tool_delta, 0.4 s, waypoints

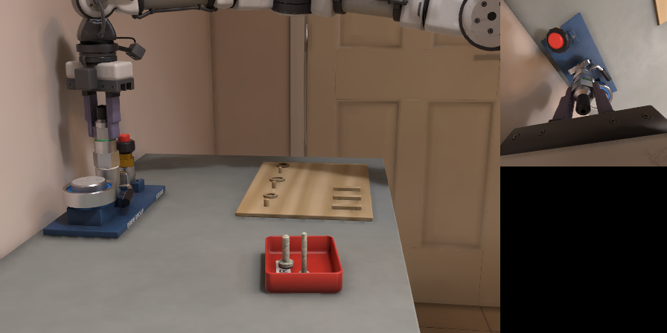R -262 207 1036, -1 100 0, 90 1 -45, 34. Base. Camera 360, 0 26 97, 100 2 0

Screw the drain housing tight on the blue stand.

R502500500499499511516 B500500500
